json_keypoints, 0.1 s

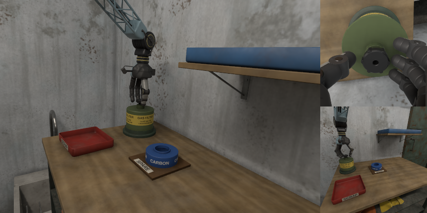R 878 201 172, -1 0 -100, 25 97 0, 58, tips 0 -42 176, 30 39 178, 0 40 178, -30 40 178. Camera 360 -614 379, 60 76 -24, 79 -61 6
{"arm": {"points": [879.0, 200.5, 291.9, 867.8, 162.8, 172.0, 887.7, 238.4, 171.9], "thumb": [0.0, -41.5, 176.0], "index": [30.3, 39.1, 178.2], "middle": [0.0, 40.0, 178.3], "ring": [-30.3, 39.7, 178.1]}}

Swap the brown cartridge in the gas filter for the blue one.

{"arm": {"points": [878.2, 201.2, 291.7, 851.5, 170.8, 172.1, 902.3, 230.8, 171.4], "thumb": [0.0, -42.6, 176.0], "index": [30.3, 38.5, 178.2], "middle": [0.0, 39.9, 177.5], "ring": [-30.3, 39.8, 178.0]}}
